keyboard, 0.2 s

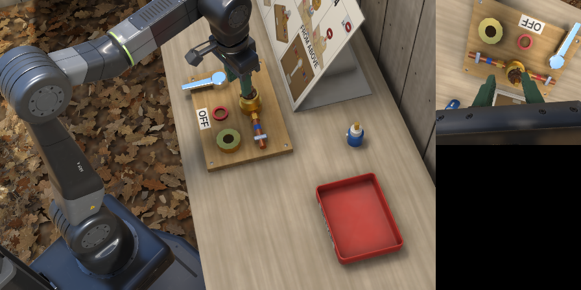R -87 941 746, 0 100 -1, -58 0 81, 42. Base. Camera 1090, -12 84 53, 99 14 0

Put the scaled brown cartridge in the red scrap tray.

> d11 f13 w20 e16
